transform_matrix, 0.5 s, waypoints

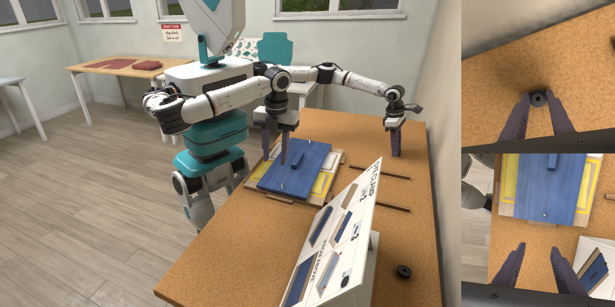R 446 -37 193, -1 0 -100, 91 42 -1, 48. L 555 593 16, 22 5 -97, 22 -98 0, 32. Base. Camera 1007 -598 679, -71 49 -50, 60 80 -6
right matrix: -0.416 0.909 -0.007 0.446 0.909 0.416 -0.003 -0.037 0.000 -0.007 -1.000 0.193; gripper: 0.048
left matrix: 0.950 0.220 0.220 0.555 0.214 -0.976 0.049 0.593 0.226 0.001 -0.974 0.016; gripper: 0.032
base: 0.000 0.000 0.000

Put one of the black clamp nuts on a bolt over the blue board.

right matrix: -0.400 0.916 -0.022 0.448 0.914 0.400 0.061 -0.034 0.065 0.004 -0.998 0.193
left matrix: 0.950 0.220 0.220 0.555 0.215 -0.976 0.048 0.593 0.226 0.001 -0.974 0.041; gripper: 0.000
